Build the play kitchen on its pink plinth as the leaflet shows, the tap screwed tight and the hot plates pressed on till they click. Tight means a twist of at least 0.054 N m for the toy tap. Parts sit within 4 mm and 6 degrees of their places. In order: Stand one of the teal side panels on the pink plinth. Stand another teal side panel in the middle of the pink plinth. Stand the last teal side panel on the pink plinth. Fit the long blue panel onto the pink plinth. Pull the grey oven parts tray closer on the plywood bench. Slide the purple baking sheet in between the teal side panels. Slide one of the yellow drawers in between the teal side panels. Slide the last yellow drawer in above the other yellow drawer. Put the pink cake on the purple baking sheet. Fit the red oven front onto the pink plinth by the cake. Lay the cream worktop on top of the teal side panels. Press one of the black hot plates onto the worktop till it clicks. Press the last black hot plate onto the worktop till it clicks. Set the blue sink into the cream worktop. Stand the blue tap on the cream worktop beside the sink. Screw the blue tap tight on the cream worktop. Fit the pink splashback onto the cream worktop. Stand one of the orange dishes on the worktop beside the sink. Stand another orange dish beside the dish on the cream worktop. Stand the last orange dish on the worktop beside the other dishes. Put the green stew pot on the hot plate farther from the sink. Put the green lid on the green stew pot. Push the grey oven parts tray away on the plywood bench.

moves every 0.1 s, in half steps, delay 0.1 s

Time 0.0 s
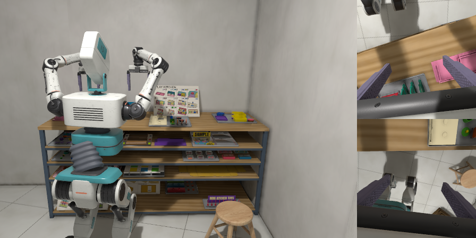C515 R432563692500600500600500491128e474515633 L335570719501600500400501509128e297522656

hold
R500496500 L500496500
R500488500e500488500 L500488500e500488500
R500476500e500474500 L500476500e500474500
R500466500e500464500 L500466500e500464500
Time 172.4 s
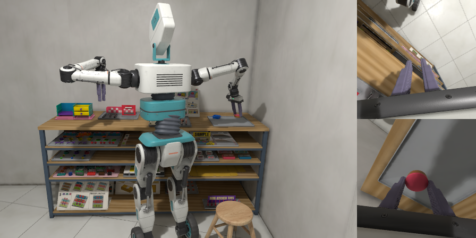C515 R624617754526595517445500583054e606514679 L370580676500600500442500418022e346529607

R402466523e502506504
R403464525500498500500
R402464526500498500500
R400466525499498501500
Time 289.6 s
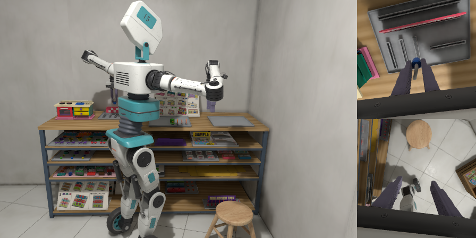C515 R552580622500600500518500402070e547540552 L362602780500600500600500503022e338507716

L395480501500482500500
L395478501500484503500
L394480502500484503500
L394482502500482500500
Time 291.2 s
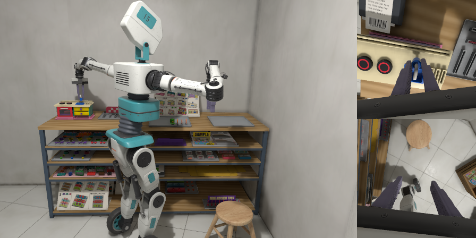C515 R552580622500600500518500402070e547540552 L293596779500600500591500542022e335519717

L503504500500502500500
L501508499500504500500
L500510500500504500500
L500510500500504500500
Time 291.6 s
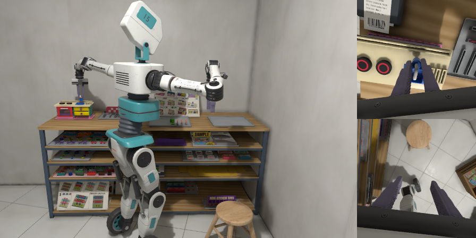C515 R552580622500600500518500402070e547540552 L293597779500600500592500540022e335519717

L501510501
L500510500
L500512500
L500512500
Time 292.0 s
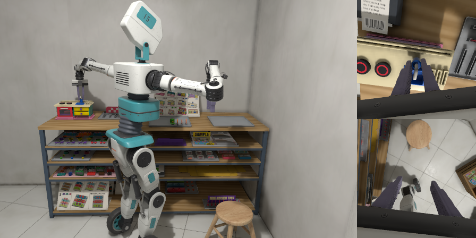C515 R552580622500600500518500402070e547540552 L293600779500600500592500539022e335520717

hold
hold
hold
L500506500500544500500
L500504500500588500500
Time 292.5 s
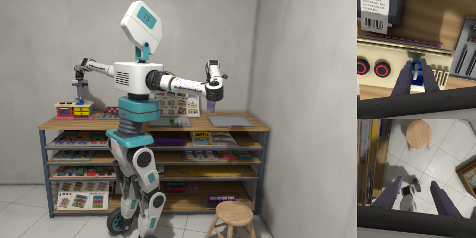C515 R552580622500600500518500402070e547540552 L293600779500600500592500539022e335521718

L500504500500602500500
L501502501500602500500
L501502501500604500500
L500502500500604500500
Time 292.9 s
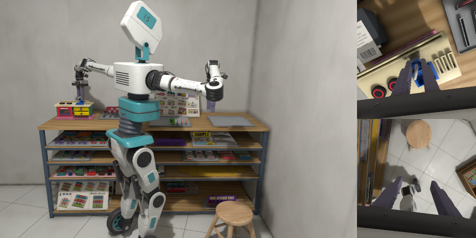C515 R552580622500600500518500402070e547540552 L293600779500600501595501469022e334522717

L500502500500604500500e496514496
L500502500500604500500
L500502500500602500500
L500502500500602500500
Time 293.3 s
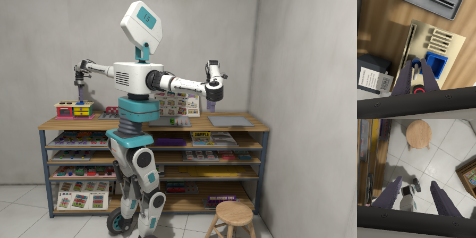C515 R552580622500600500518500402070e547540552 L293600779500600501545501411022e333524716

L500502500500604500500
L500502500500604500500
L500502500500602500500
L501502499500596500540
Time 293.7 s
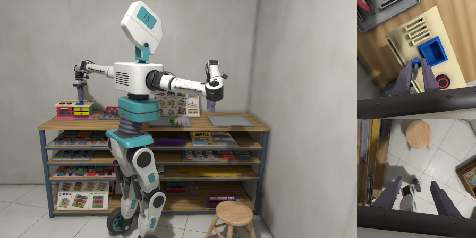C515 R552580622500600500518500402070e547540552 L293600779500600501469501405022e333525716

L501502499500560500540
L500502500500522500540
L500502500500504500540
L500500500500500500523
